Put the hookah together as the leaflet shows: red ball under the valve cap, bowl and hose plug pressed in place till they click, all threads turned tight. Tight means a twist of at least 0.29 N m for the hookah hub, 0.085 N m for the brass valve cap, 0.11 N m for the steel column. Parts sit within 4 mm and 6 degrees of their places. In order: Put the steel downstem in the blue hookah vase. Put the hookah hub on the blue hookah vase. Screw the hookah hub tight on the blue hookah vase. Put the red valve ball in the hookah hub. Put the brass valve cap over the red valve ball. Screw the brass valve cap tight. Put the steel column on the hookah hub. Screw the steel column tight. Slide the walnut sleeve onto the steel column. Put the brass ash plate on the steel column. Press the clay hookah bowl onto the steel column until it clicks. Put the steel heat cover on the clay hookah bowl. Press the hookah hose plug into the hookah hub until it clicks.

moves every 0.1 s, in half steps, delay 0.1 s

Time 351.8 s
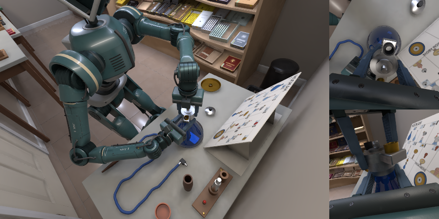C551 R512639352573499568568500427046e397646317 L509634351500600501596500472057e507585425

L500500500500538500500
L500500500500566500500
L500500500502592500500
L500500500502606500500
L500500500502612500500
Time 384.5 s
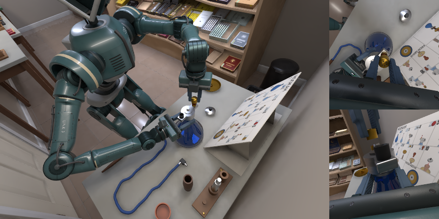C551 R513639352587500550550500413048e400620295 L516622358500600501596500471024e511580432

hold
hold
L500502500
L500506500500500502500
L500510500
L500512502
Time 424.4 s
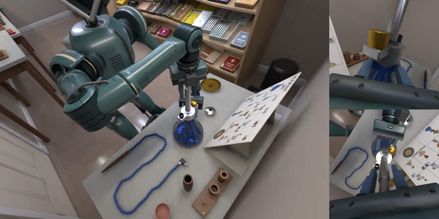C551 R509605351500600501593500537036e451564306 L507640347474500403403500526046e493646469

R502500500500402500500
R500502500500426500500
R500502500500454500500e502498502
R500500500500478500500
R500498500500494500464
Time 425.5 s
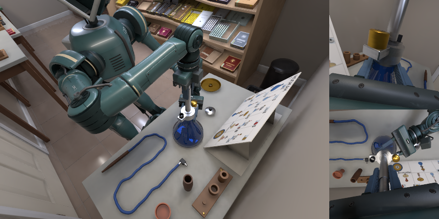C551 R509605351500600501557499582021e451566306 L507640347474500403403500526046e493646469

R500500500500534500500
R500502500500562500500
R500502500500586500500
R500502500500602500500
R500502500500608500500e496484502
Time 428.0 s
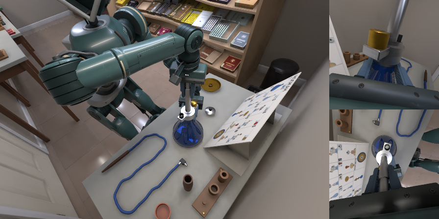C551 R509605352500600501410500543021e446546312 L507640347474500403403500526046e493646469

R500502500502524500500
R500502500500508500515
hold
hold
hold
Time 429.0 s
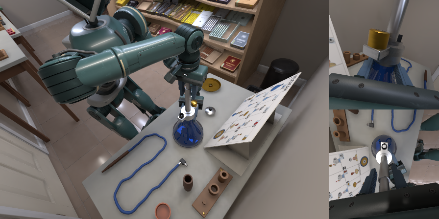C551 R509605352499600501409499541036e446547311 L507640347474500403403500526046e493646469

R500500500500398498500
R500500500500392500500e504514492
R500502500500390500500
R500502500500390500500
R500502500500390500500
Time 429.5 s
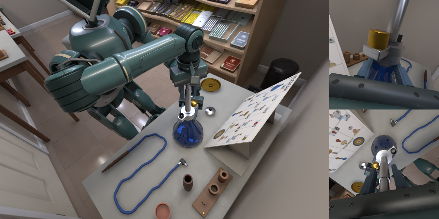C551 R509605352500600501415500448036e448552309 L507640347474500403403500526046e493646469

R500500500500390500500
R500500500500390498500
R500500498500390500500e502512496
R500500500500390500500
R502500502500390500500
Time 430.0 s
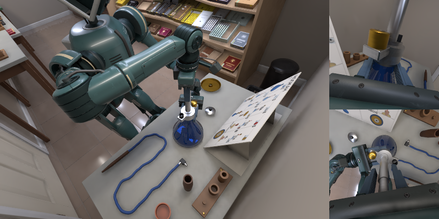C551 R509605351500600501500501400036e449557307 L507640347474500403403500526046e493646469

R500500500500390500500
R500500500500390500500
R500500498500390500500
R500502498500390500500e502510498
R500500500500390500500
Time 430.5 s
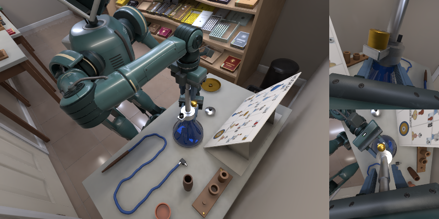C551 R509605351500600501586500448036e450561307 L507640347474500403403500526046e493646469

R500500500500390500500
R500500500500390500500
R500500500500390500500
R500502500500394500500
R502500500500402500500e502504500
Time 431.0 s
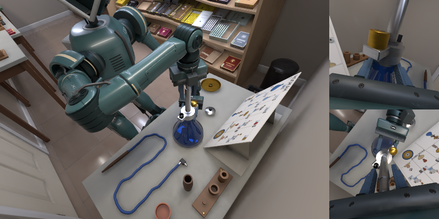C551 R509605351500600501589500546036e451566306 L507640347474500403403500526046e493646469

R500500500500426500500
R500500500500454500500
R500502500500478502500
R500500500500492500464
hold
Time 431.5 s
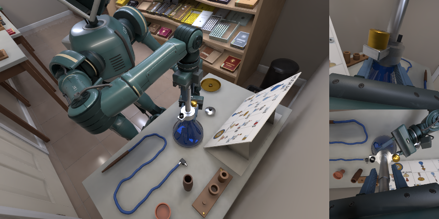C551 R509605351500600501557500582036e451566306 L507640347474500403403500526046e493646469

R500500498
hold
hold
hold
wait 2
R502500500500516500500
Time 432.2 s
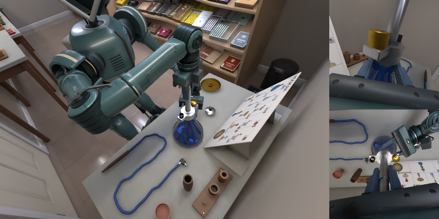C551 R509605351500600501556499583021e451566306 L507640347474500403403500526046e493646469

R502500500500534500500
R502500500500562500500
R500500500500588500500
R500500500500602500500
R500500500500608502500e496484502
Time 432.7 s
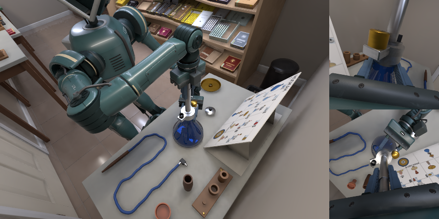C551 R509605351500600501590499543021e451565306 L507640347474500403403500526046e493646469

R500500500500610500500
R500500500500610500500
R500500500502610500500
R500500500502610500500e494482504
R500500500502610500500
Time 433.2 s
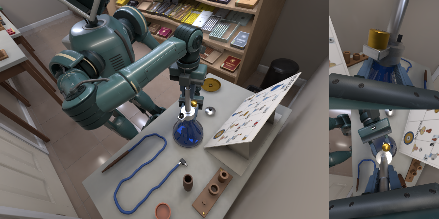C551 R509605351500600500584500445021e450560307 L507640347474500403403500526046e493646469

R500500500502610500500
R500500500500612500500
R500500500500612500500
R500500500502610500500e494480504
R500500500500610500500
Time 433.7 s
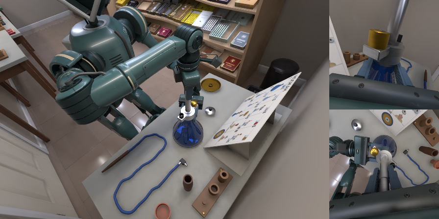C551 R509605351500600501496501400021e448556308 L507640347474500403403500526046e493646469

R500500500500610500500
R500500500500604500500
R500500500500590500500
R500500500500576500500
R500500500500558500500e496486506
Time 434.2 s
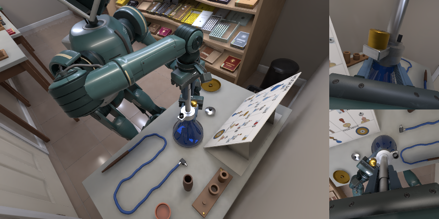C551 R509605351500600501418500443021e448553309 L507640347474500403403500526046e493646469

R500500500500542500500
R500500500500530500500
R502500500500520500500
R502500500500512500500
hold
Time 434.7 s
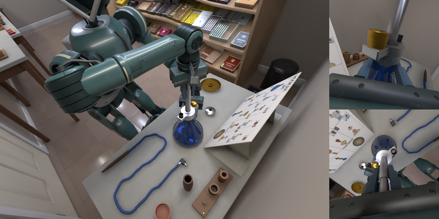C551 R509606352500600501405500469021e447551310 L507640347473500404404500527046e493646469

hold
L500502500500498500530
hold
hold
R500500498
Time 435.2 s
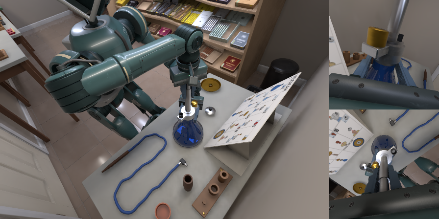C551 R509606352500600501404500471021e447551310 L507641347474500404404500526065e493646469

hold
hold
R500500498500502500500
R500500498500514500500
R500500500500530500500
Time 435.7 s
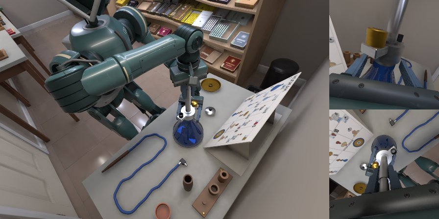C551 R509606351500600501403500474021e447551310 L507641347474500403403500526076e493646469

R500500502500554500500
R500500502500576500500
R500500500500586500500
R500500500500584500500e495478510
R500500500500566500500
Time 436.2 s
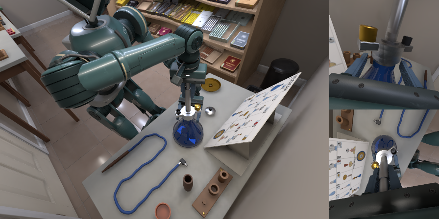C551 R509606352500600501408500538021e446547311 L507641347474500403403500526076e493646469

R500500500500542500500
R500500500500520500500
R500500500500508500500
hold
hold
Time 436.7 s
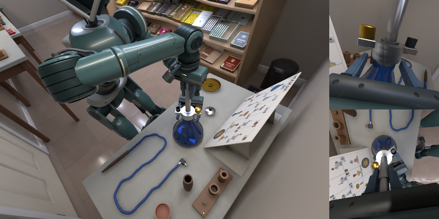C551 R509606352500600501417499555021e446546312 L507641347474500403403500526076e493646469

R500500500500502500523
hold
hold
hold
hold
hold
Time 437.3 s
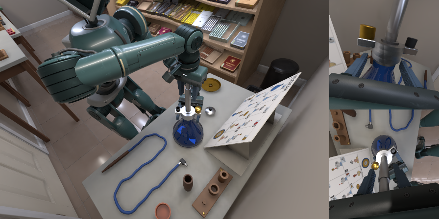C551 R509606352500600501417499556044e446546312 L507641347474500403403500526076e493646469

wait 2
R500490500 L502498506
R500476500 L505498516
R500456500 L510494535
R500440500 L513492549
R500428500 L517488557502498498500
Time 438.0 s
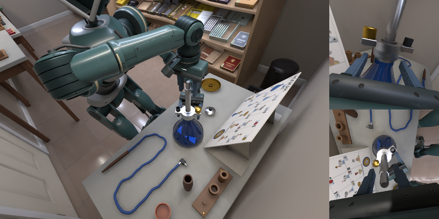C551 R509597351500600501417500556044e445543313 L509640354474500403403500526076e493645475

R500424500 L523484561502496498500
R498430494500496498500 L533478560506492498500
R497444488498492496517 L541476552510488499500
R491468473496482492500 L554468547516482497500
R488494459493472486500 L562462543520474497500
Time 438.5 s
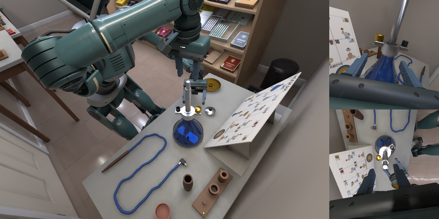C551 R508581349503600500413503550053e441539314 L519634369484509402401500516076e498638491

R483524443487462481500 L572456540524468499500
R480548431481454481500 L578452538526466499500e552404545
R480566425473452482500 L582454539528464502500e540416530
R480578425469454486500 L586458541530462504500
R482584431466458492500e458534464 L588462543530460508500
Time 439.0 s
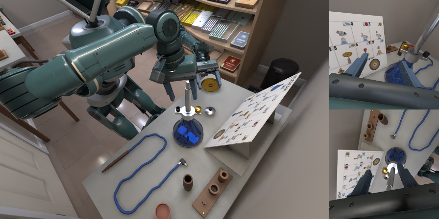C551 R504594330523596485403524509061e427548301 L540622380515534407401501485076e510615502

R483590437466464498500 L592468545530458510500
R485594443468468502500 L592478547529458512500
R487600445470472506500 L591484549529458514500
R487600447469474508500 L591488551529456516500
R487598449467474510500e507546486 L591492553529456518500
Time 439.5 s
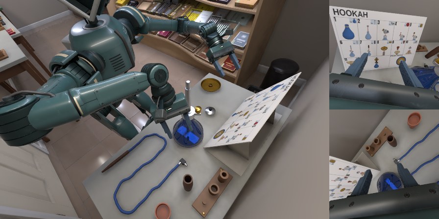C551 R500620315528589465406519473061e422558294 L565616393542560432415500448076e515604498

R487594451469476512500e509556484 L583498549527458520500
R488588455471480514500e517556489 L574500544523462519500
R492564466479486513500 L552500533515474513500
R495540480486492507500 L533500522510484509500
R496516492494496504500e504514498 L516500509504492504500
